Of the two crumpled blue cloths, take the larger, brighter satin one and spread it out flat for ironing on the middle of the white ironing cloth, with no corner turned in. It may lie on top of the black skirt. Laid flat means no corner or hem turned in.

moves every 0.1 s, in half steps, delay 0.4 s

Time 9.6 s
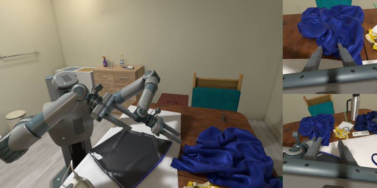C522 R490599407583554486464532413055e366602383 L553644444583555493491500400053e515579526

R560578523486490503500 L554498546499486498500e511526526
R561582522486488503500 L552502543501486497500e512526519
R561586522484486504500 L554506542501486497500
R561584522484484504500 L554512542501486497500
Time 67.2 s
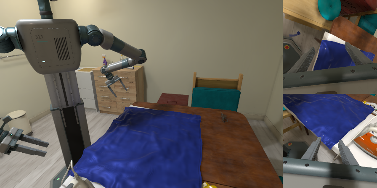C522 R379631409574561526533500406059e254549398 L449637604547588501587454520103e496549590

hold
hold
hold
hold
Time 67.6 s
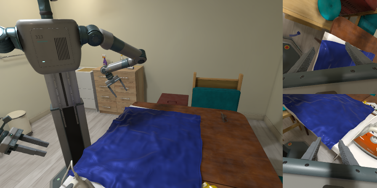C522 R379631409574561526533500406059e254549398 L449637604547588501587454520103e496549590

done
